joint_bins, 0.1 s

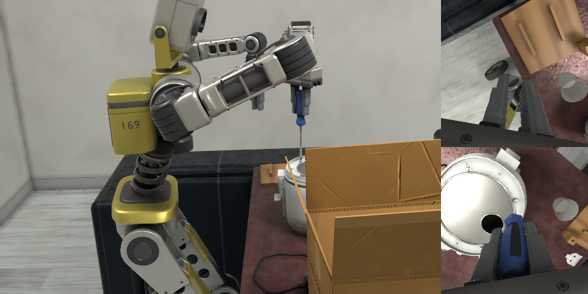R joints 114 7 -94 90 -65 90 41, 379 42 323, -3 0 -100, -64 77 2, 24. L joints 96 96 -87 127 96 -99 74, 291 390 243, -1 0 -100, 69 -73 0, 15. Torso joints 395. Base. Camera 128 -1618 817, 1 94 -33, 100 -4 -7

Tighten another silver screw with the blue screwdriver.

124 129 133 130 123 131 87 0 128 128 128 128 128 128 128 34 128 128 128 128
